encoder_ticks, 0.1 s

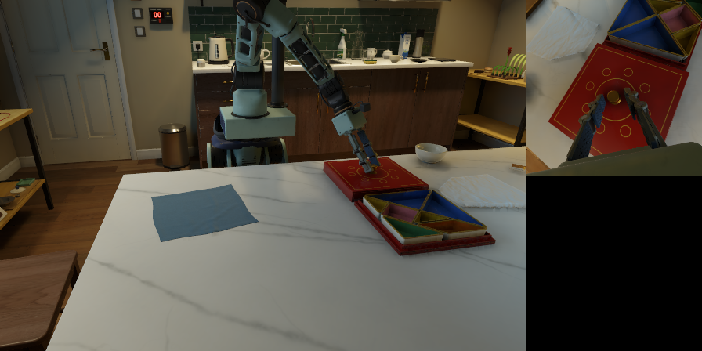R joints 13 47 64 135 59 -40 104, 397 329 64, 43 37 -82, 63 -77 -1, 44. Torso joints 276. Base. Camera 1358 -216 477, -90 18 -40, 20 98 0
2190,2584,2774,3587,2716,1592,3233,44,276,0,0,2048

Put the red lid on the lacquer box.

2190,2584,2774,3587,2716,1592,3233,4,276,0,0,2048
